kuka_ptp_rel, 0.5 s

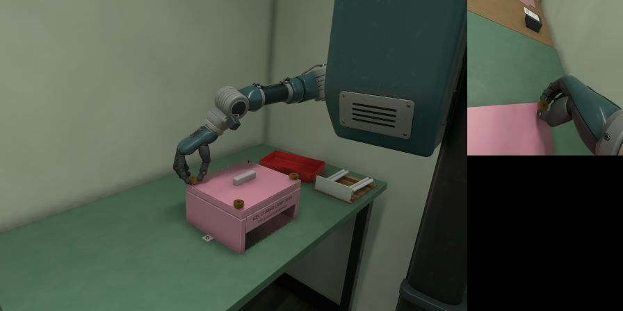R joints 63 35 -86 107 52 -50 23, 485 43 944, -1 1 -100, 59 81 0, 19, tips 15 30 124, 21 64 125, 4 63 125, -12 58 121, -27 59 109. Torso joints 807. Camera -114 592 1322, 60 -71 -36, -76 -65 3

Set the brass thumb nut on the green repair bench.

PTP_REL {A1 0.27, A2 0.07, A3 0.16, A4 0.29, A5 0.26, A6 -0.33, A7 0.06}
GRIP(3.9)
SET_middle({middle_x 0.4, middle_y -0.9, middle_z -0.2})
